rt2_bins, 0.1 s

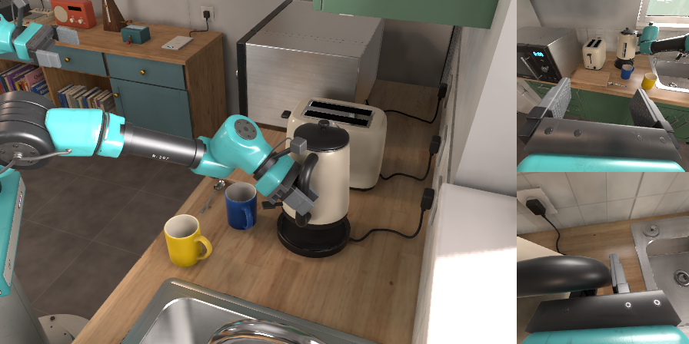R 850 -525 199, 60 -57 -56, -64 -77 9, 24. L 416 45 370, 88 -44 -16, -46 -86 -20, 94. Camera 552 -1151 787, 24 77 -60, 95 -31 -1

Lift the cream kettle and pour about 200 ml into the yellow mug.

0 128 129 128 128 128 128 255 128 128 128 128 128 128 0
